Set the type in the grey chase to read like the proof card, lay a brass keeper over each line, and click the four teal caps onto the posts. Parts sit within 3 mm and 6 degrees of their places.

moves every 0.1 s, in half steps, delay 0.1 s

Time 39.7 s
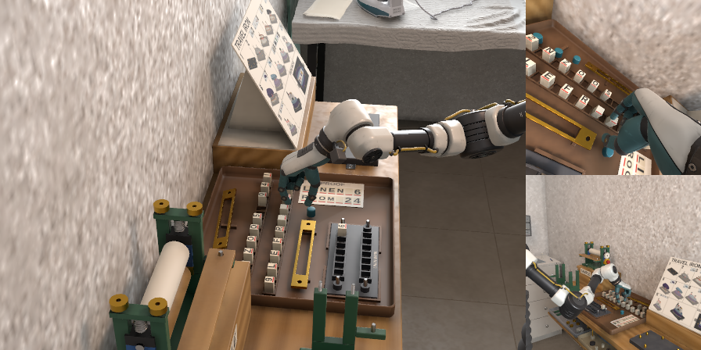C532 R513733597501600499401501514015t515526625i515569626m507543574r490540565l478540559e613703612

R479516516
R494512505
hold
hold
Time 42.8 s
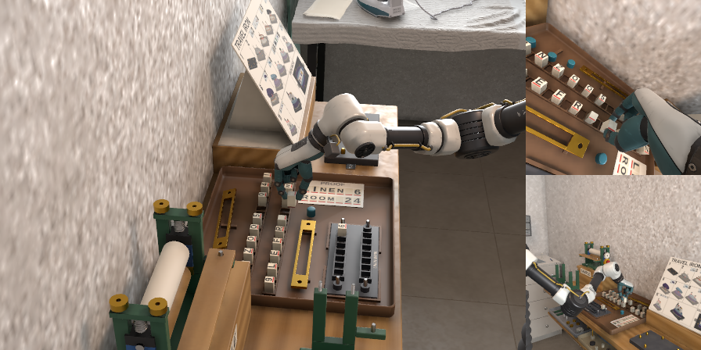C532 R514729596500600500401500514004t515533624i516561625m507544565r490541557l479540552e613703613

R570492439
R580496429t502513496r500501499l500501499
R582498428
R573502433
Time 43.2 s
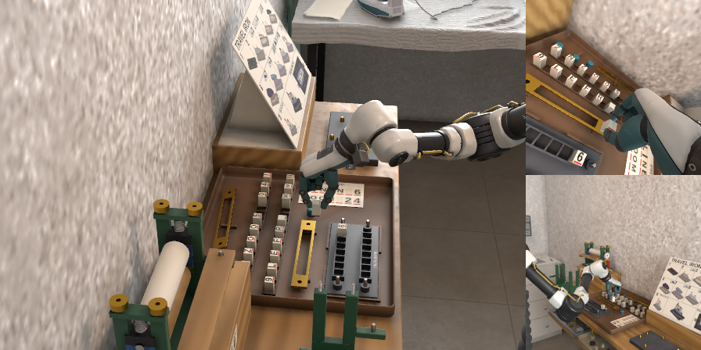C532 R528728584499600500401499514005t515533624i516561625m507545563r490542556l478542551e620705615

R556510448
R537518463
R522526477
R511530490
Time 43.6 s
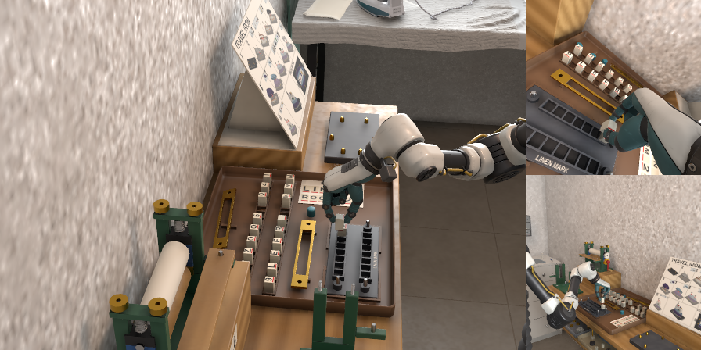C532 R538731574500600500401500514005t515533624i516561625m507545563r490542556l478542551e626714608

R504526495
hold
R501502497
hold
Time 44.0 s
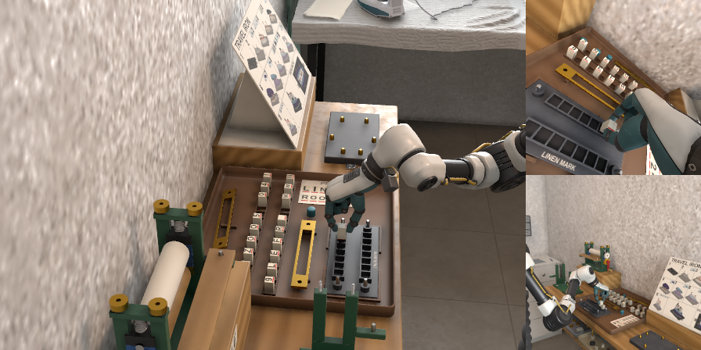C532 R539735574500600500401500514005t515533624i516561625m507545563r490542556l478542551e630718605

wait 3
R499500498
R499502498
R499506498
R501506497
R501508497
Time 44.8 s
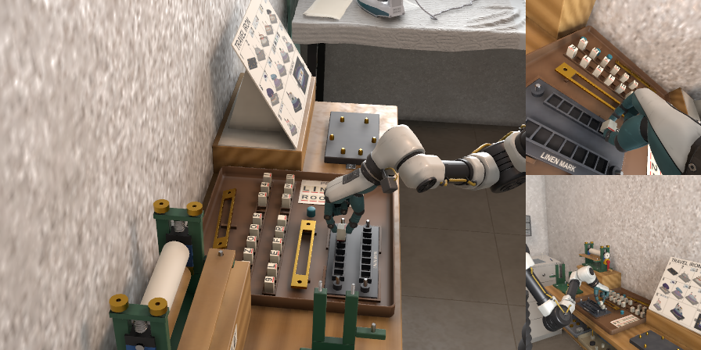C532 R539736574500600500401500514005t515533624i516561625m507545563r490542556l478542551e630718605

R502506499
R500508500
R500506500501500502500
R501508497
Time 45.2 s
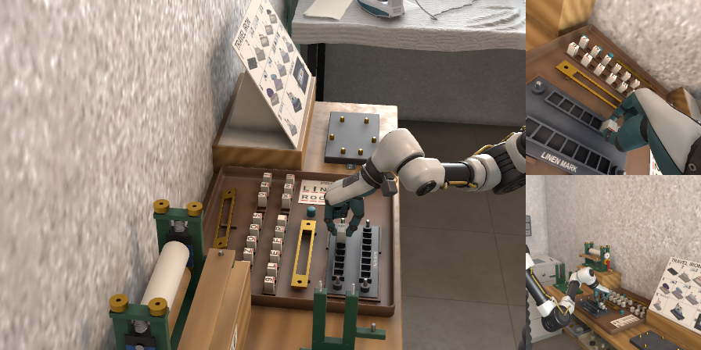C532 R539738574500600500401500514005t516533624i516561625m507545563r490542556l478542551e631719604

R501506497
R499504498
hold
hold
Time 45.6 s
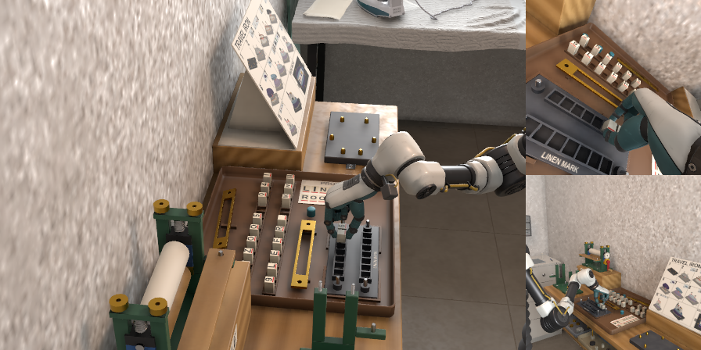C532 R539740574499600500401499514005t516532624i516560625m507545563r490542556l478542551e632719604

Rt501507498i501494498
R499498498t500501500i500501500
R499496498t500498500i500502500
R501490497t500496500i500504500
R500480500t500494500i500507500m500500502r500499502l500499501
R499470503i499506500m500497504r500499506l501497503
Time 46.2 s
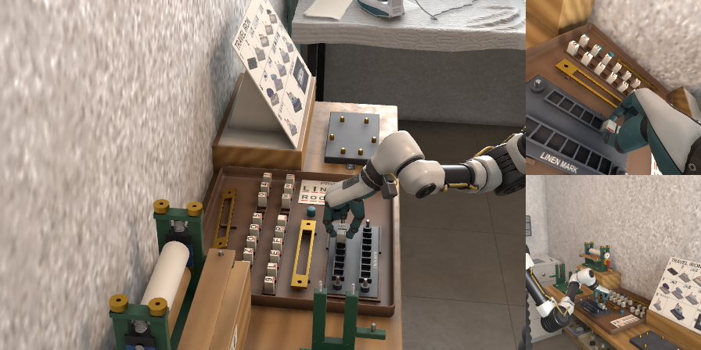C532 R539739574499600500401499514010t516529624i516564625m507545563r490542556l478542551e631719604

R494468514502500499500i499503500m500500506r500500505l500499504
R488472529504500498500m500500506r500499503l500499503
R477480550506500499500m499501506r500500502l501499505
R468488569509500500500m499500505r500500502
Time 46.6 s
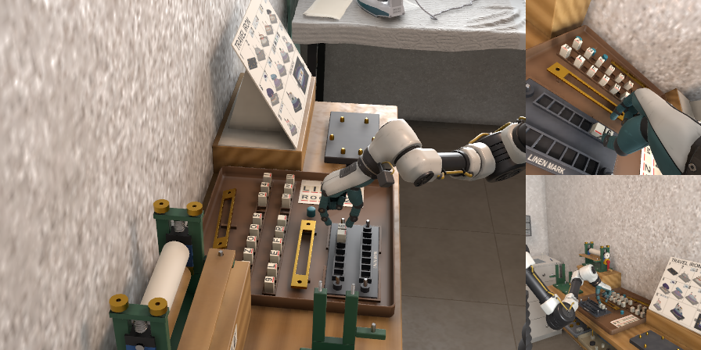C532 R536733580500600502401500514016t516525625i515568625m507543571r490541562l478539556e627711613

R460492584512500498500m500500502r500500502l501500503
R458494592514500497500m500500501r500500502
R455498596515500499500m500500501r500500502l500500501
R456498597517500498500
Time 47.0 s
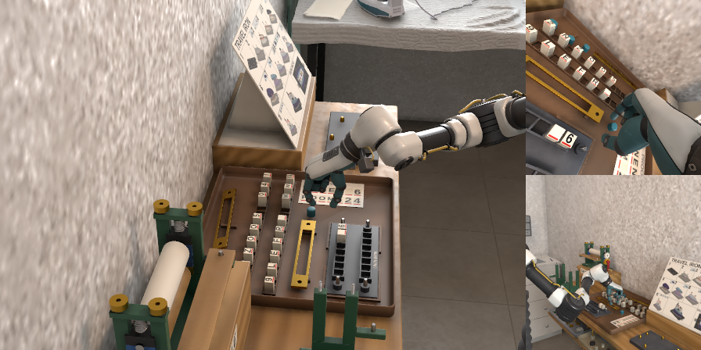C532 R529733596502600510401500514016t516525625i515568625m506543573r490541564l479539559e624701623

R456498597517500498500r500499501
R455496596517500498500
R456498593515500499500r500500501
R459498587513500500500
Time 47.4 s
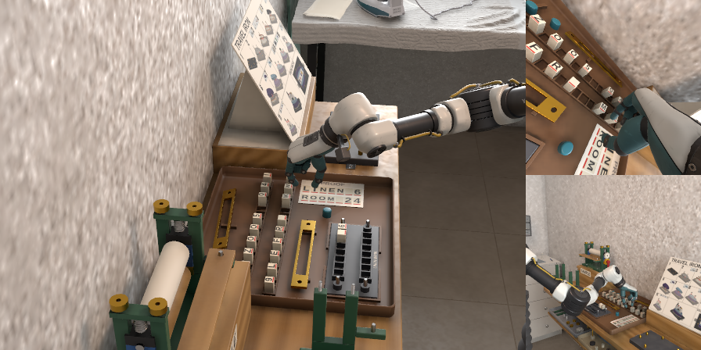C532 R520733616503598520401501514016t516525625i515568625m506543574r490540566l479539559e620693626

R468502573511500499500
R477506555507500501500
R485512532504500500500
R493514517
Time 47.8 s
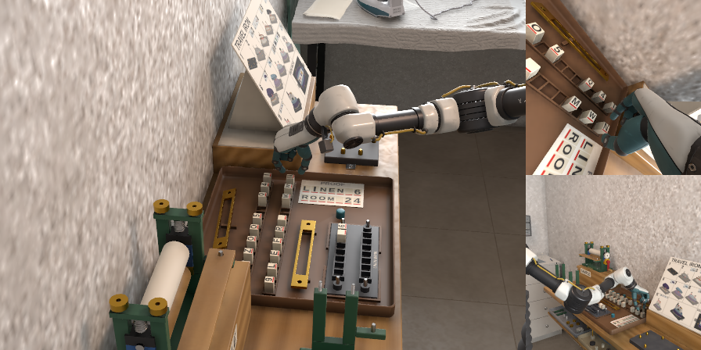C532 R513735630504596526401501514016t516525625i515568625m506543574r490540566l479539559e616694623

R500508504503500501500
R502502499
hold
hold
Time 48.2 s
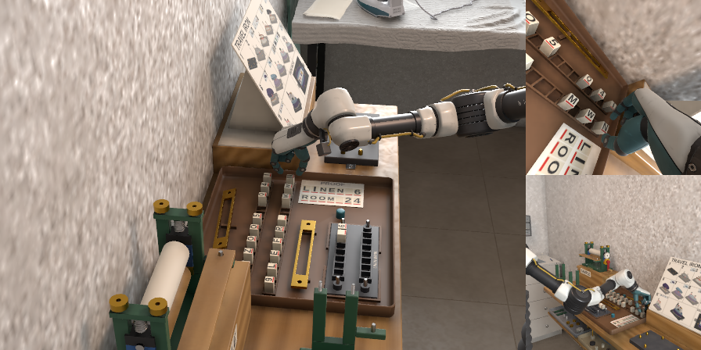C532 R513736631504596527401500514016t516525625i515568625m506543574r490540566l479539559e615695622

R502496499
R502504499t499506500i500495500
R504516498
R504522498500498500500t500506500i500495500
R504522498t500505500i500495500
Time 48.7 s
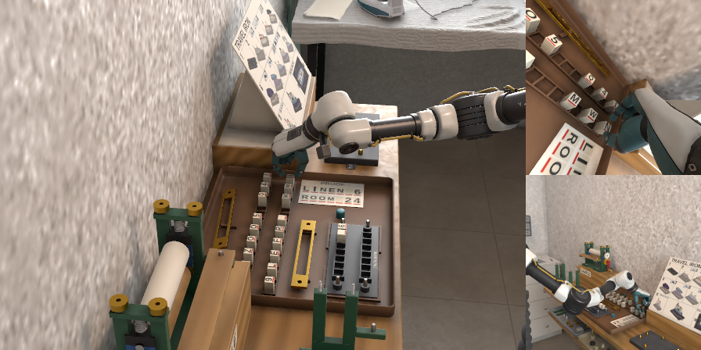C532 R513739631504596527401500513008t515530625i515564625m506543574r490540566l479539559e616697621

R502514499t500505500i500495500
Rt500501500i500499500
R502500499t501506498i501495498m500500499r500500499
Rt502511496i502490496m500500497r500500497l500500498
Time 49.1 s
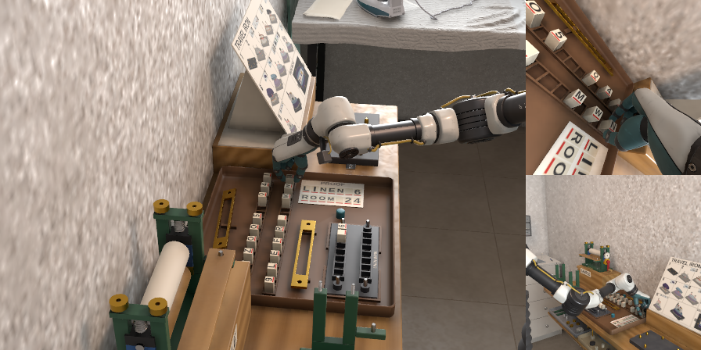C532 R513741631504596527401500513006t515531625i515562626m506543574r490540566l479539559e616698620

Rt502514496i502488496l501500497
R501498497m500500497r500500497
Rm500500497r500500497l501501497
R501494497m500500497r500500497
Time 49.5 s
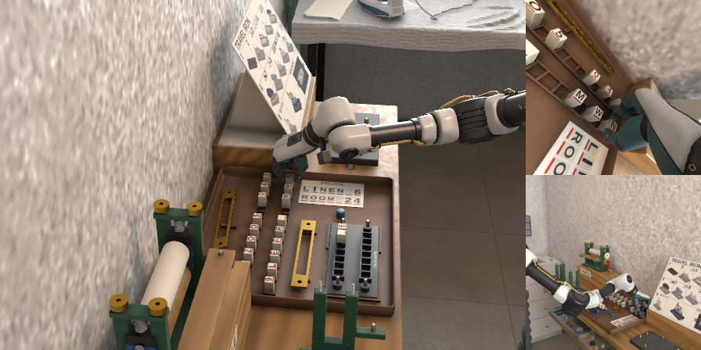C532 R513742631504596527401500513004t515533624i516561625m506544571r490540563l479539556e616698620

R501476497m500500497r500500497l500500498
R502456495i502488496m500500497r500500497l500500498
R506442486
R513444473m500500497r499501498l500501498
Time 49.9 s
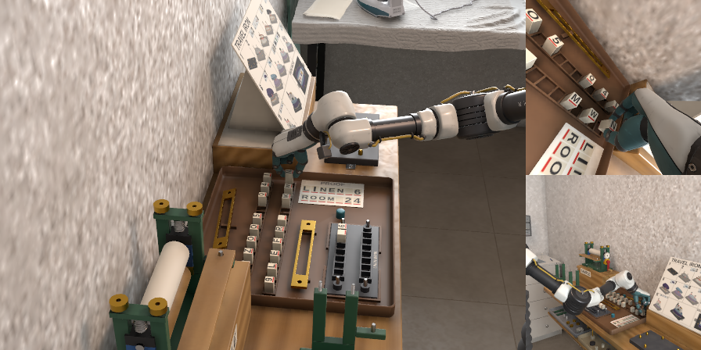C532 R513735630504596527401500513004t515533624i516561625m506544567r491540559l479540553e616694623

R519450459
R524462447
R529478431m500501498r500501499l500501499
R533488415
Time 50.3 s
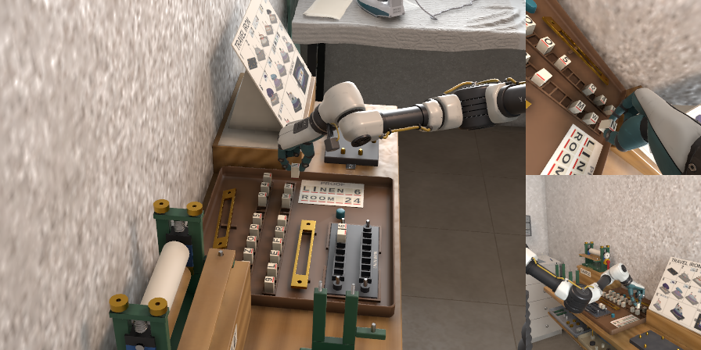C532 R517729622504596527401500513004t515533624i516561625m507544564r490541557l479541552e617692626

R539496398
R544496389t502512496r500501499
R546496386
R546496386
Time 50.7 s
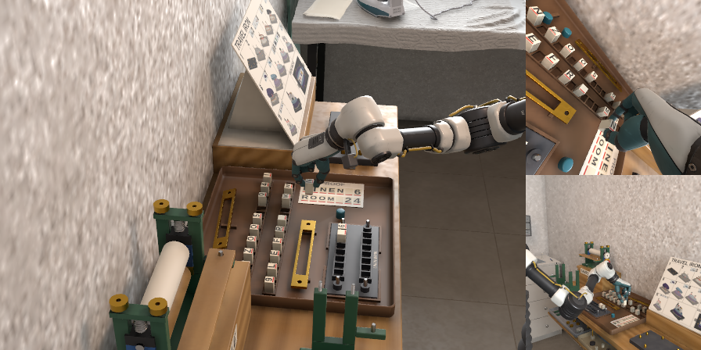C532 R525728600503596527401500513005t515533624i516561625m507545563r490542556l478541551e618706613

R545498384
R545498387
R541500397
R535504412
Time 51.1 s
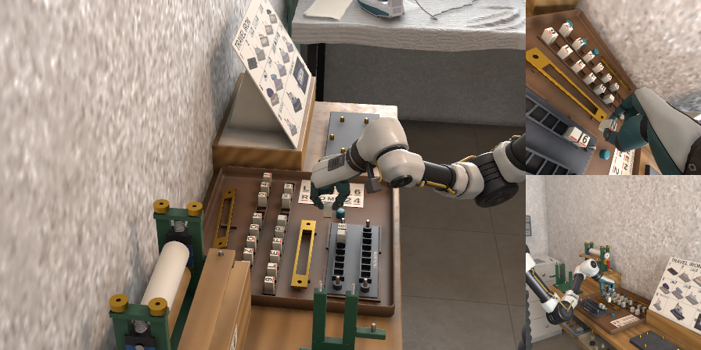C532 R533728581504596527401500513005t515533624i516561625m507545563r490542556l478541551e619719593

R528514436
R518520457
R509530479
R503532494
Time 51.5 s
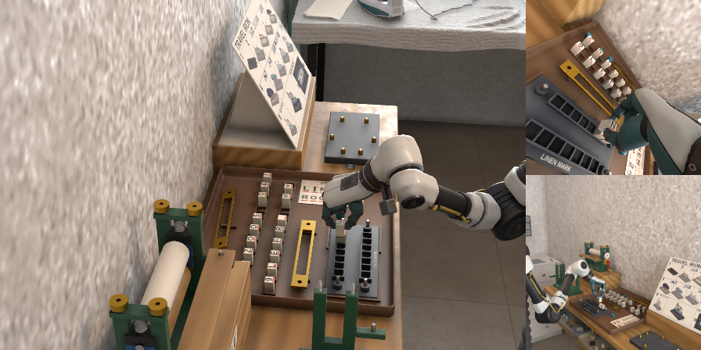C532 R538731569504596527401500513005t515533624i516561625m507545563r490542556l478541551e624726574

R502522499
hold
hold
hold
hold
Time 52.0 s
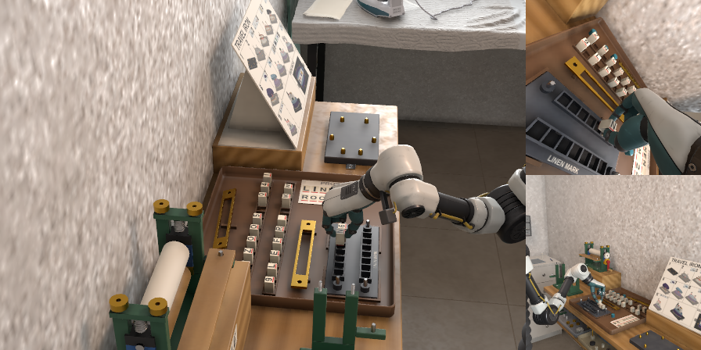C532 R538735569504596527401500513005t515533624i516561625m507545563r490542556l478541551e626727573

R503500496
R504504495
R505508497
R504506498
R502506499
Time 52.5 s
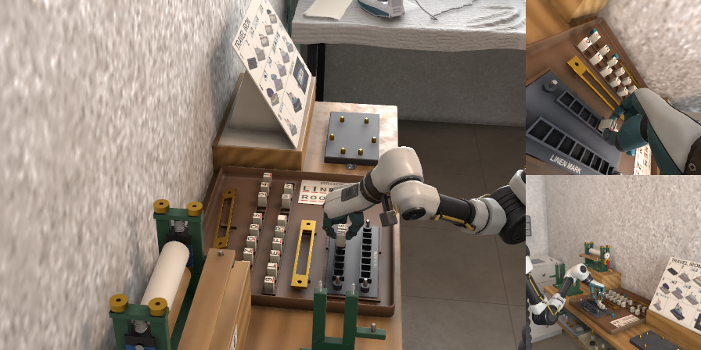C532 R538737568504596527401500513005t515533624i516561625m507545563r490542556l478541551e627727573

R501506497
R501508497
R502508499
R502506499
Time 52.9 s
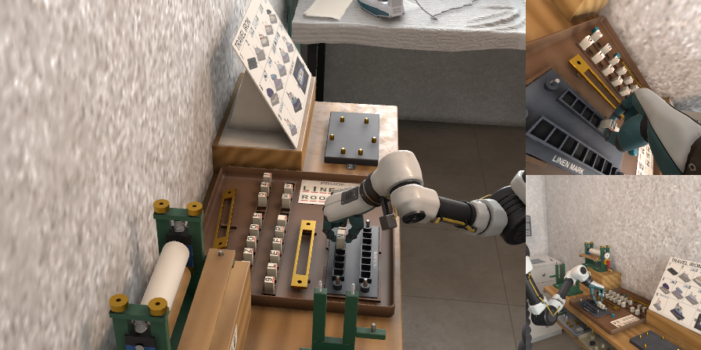C532 R538739568504596527401500513005t515533624i516561625m507545563r490542556l478541551e628728573

R502504499
hold
hold
Rt501509497i501491497
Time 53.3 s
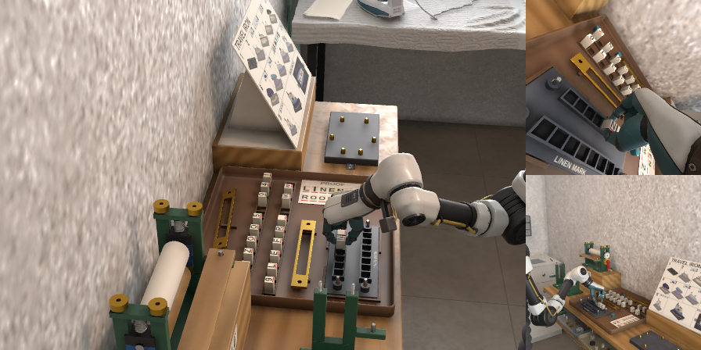C532 R538740568504596527401500513005t515533624i516561625m507545563r490542556l478541551e628728573

R502496499t500503499i500497499
R502494499t500499500i500501500
R502490499t500497500i500503500
R499478498t500495500i500505500
R494466497498500501500t500494500i500506500m500499505r500500503l500500503
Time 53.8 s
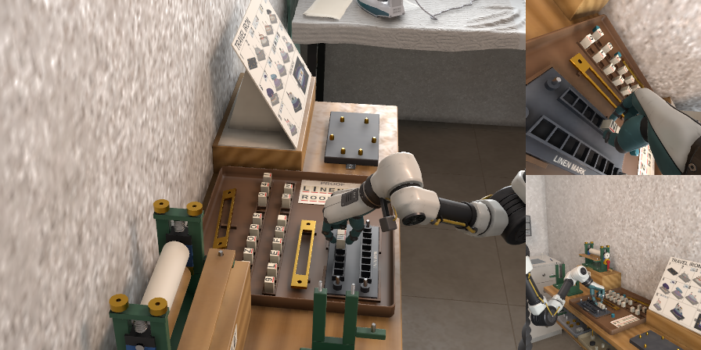C532 R538739568504596527401500513009t515530624i516563625m507545563r490542556l478541551e628728573

R477464491496500500500i500504500m500499506r500499504l500499503
R458472488491500500500t500498500m500500506r500498507l501498506
R432482481485502501500m500500506
R409488477478502505500i499500500m500500505r500501503l500500503
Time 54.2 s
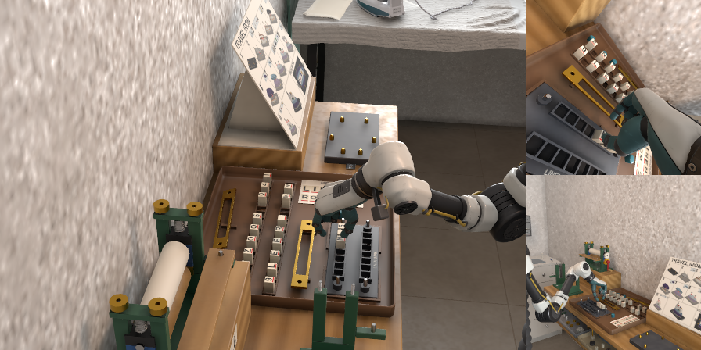C532 R532733567504597523401501513016t515525624i516568625m507544569r490541562l479540556e622725572

R396492473473500505500r500500502l500500502
R397494475473500505500r500500502
R409498477478500505500
R429504481484500504500
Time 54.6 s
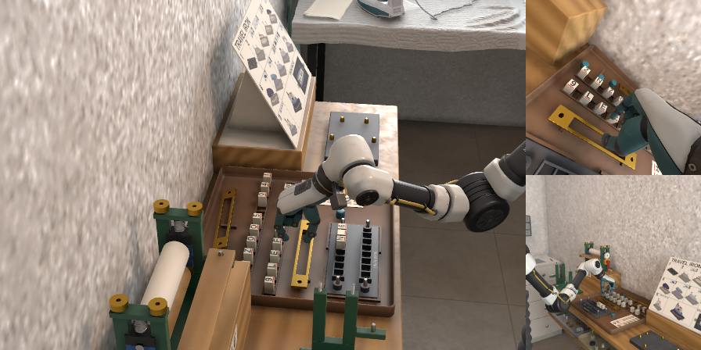C532 R510733561502600505401501514016t515525624i515569625m507544573r490541565l479539559e605716570

R454510486490500503500m500500501l500500501
R475514491
R493512495
R499504498499500503500
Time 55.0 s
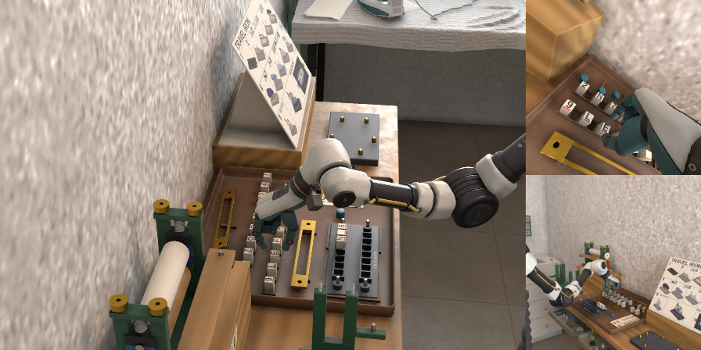C532 R503736559501600500401501513016t515525624i515569625m507544574r490541566l478539560e601713568

hold
hold
hold
R504510500t500505500i500496500
R504522500
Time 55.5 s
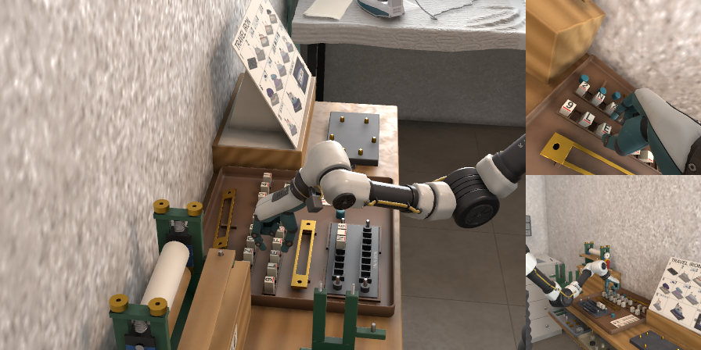C532 R503736559500600500401500513016t515525624i515569625m507544574r490541566l478539560e602713568

R504526500t500504500i500495500
R503518501t500504500i501495500
R502510499i501495500
Rt500504500i501495500
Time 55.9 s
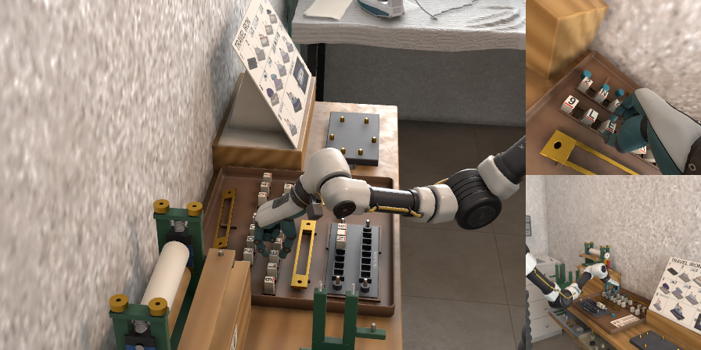C532 R503741559500600500401500513007t515531624i515563625m507544574r490541566l478539560e603715568

R504498498t500502499i500498499
Rt501507498i501494498m500500498r500500499l501500498
Rt501511496i501489496m500500497r500500497
Rt501512496i502488496m500500497l501500497
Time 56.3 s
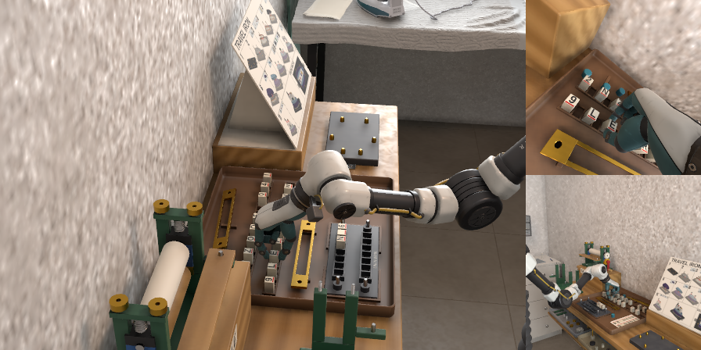C532 R503742559500600500401500514005t515532624i516561625m507544573r490541565l479539559e603715568

Ri502488496m500500497r500500497
R502484499m500500497r500500497l500500498
R504464500t501511497m500500497r500500497l500500498
R512446501m500500497r500500497l500500498
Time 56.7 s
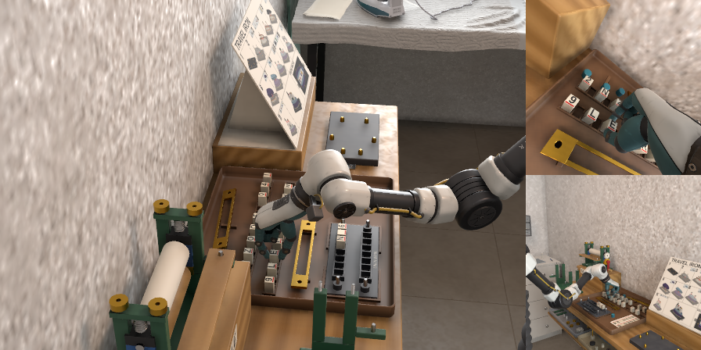C532 R503740559500600500401500513005t515533624i516561625m507544569r490541561l479539556e603715568

R523442501
R540448504m500500497r500501497l500501498
R556458507
R574472509m500500497l500501498
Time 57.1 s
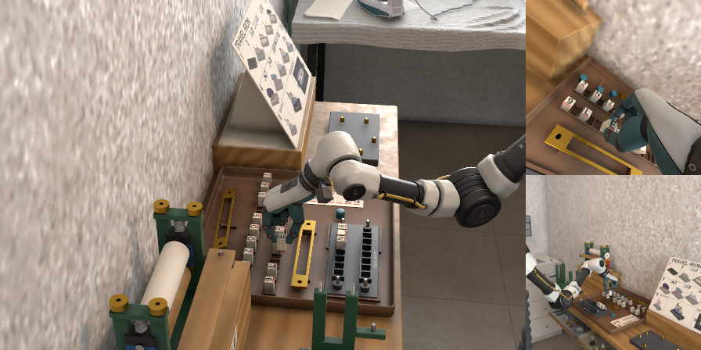C532 R508731560500600500401500514005t515533624i516561625m507544566r490541558l479540553e604715570

R592484508r499501498l500501498
R602496510499500498500
R603500512m500501499r499501499l500501499
R586508509
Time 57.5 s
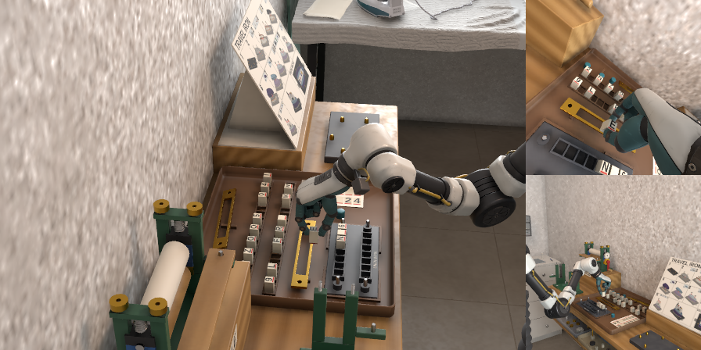C532 R528728562500600500401500514005t515533624i516561625m507544563r490542556l478542551e617722581

R564516505
R539526502
R518532500
R506528499
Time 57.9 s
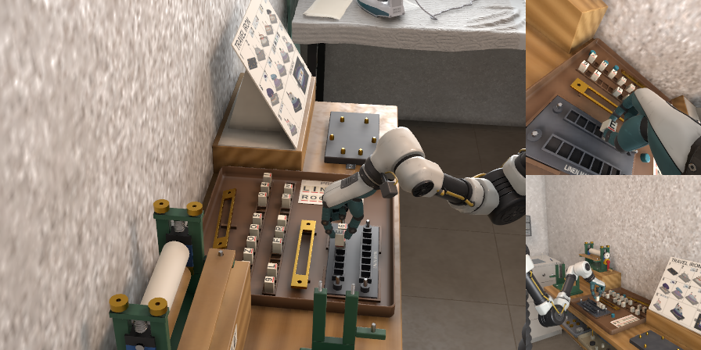C532 R537733563500600499401500514005t515533624i516561625m507545563r490542556l478542551e626725585

R501514497
hold
hold
hold
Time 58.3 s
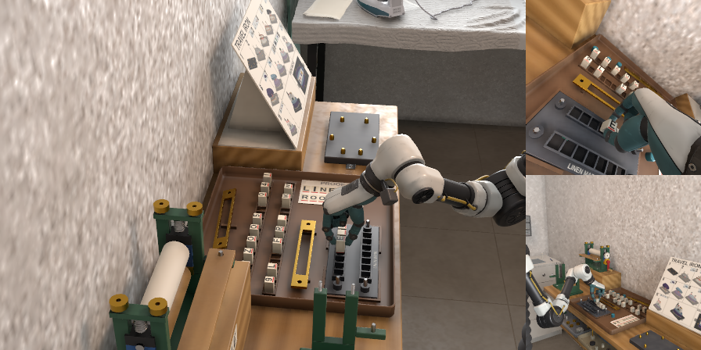C532 R537735563501600499401501514005t515533624i516561625m507545563r490542556l478542551e627725585

R502498499
R502502499501500502500
R502506499
R502508499
R502508499
R502510499
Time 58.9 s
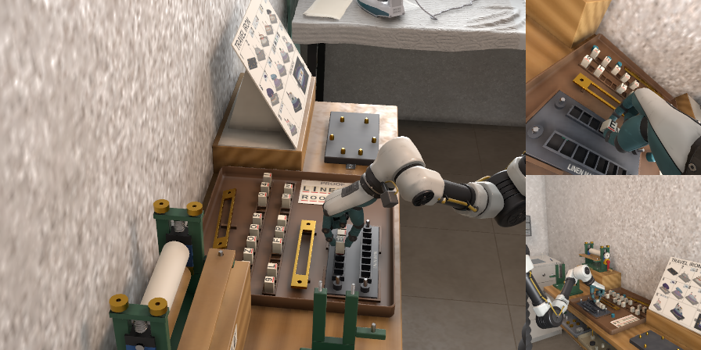C532 R537737563500600500401500514005t515533624i516561625m507545563r490542556l478542551e628725585

R502510499
R502510499
R501506497
R501502497
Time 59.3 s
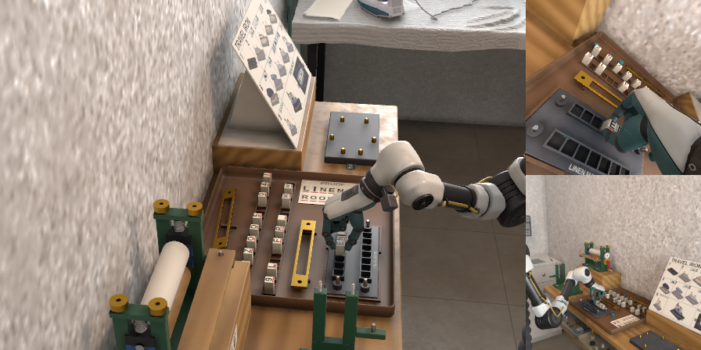C532 R537739563500600500401500514005t515533624i516561625m507545563r490542556l478542551e629726585

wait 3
Rt501509498i501491498
R502496499t500503499i500497499
R502494499t500499500i500501500
R501490497t500497500i500503500
